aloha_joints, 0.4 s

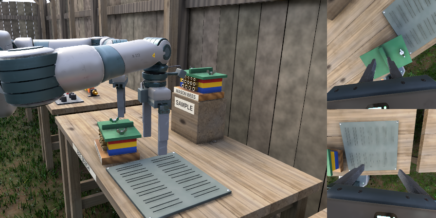R joints 100 71 -94 106 95 -94 35, 538 -468 178, 0 0 -100, 0 -100 0, 128. L joints 93 6 -88 98 -88 92 -106, 525 -91 158, 1 -1 -100, -32 -95 0, 42. Torso joints 696. Base. Camera 289 -1192 495, 34 90 -28, 94 -35 2
[1.619, 0.101, -1.528, 1.712, -1.529, 1.604, -1.859, 0.33, 1.753, 1.232, -1.643, 1.848, 1.652, -1.649, 0.616, 1.00, 0.696, 0.000, 0.000, 0.000]

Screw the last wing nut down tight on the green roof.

[1.644, 0.389, -1.492, 1.839, -1.485, 1.652, -2.016, 0.33, 1.753, 1.234, -1.643, 1.848, 1.651, -1.649, 0.615, 1.00, 0.696, 0.000, 0.000, 0.000]
